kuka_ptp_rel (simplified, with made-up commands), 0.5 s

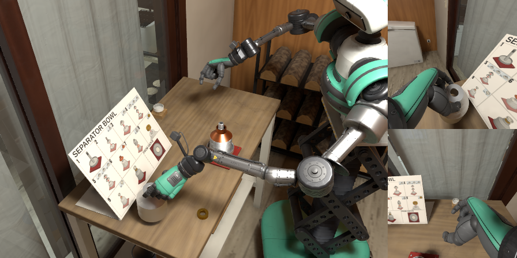R joints 49 70 -58 124 31 -56 113, 519 -201 1034, 36 52 -77, 82 -58 0, 34, tips 16 13 124, 16 80 126, 6 43 74, -10 40 66, -21 39 59. L joints 52 41 -57 74 14 -53 119, 692 297 941, 58 -31 -75, -48 -88 -1, 28, tips 14 -17 124, 14 -77 125, 6 -44 66, -10 -40 59, -21 -40 54. Torso joints 337. Base. Camera 493 1097 1846, 5 -78 -63, -100 -6 -2

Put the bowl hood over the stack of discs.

R: PTP_REL {A1 0.07, A2 -0.07, A3 0.01, A4 -0.06, A5 0.07, A6 -0.06, A7 -0.07}
R: GRIP(33.8)
L: PTP_REL {A1 -0.86, A2 5.42, A3 -0.46, A4 22.40, A5 2.51, A6 -10.53, A7 -0.35}
L: GRIP(13.5)
L: SET_middle({middle_x 0.0, middle_y -1.0, middle_z -2.0})
L: SET_ring({ring_x 0.1, ring_y -1.0, ring_z -1.2})
L: SET_little({little_x -0.5, little_y -1.0, little_z -1.0})
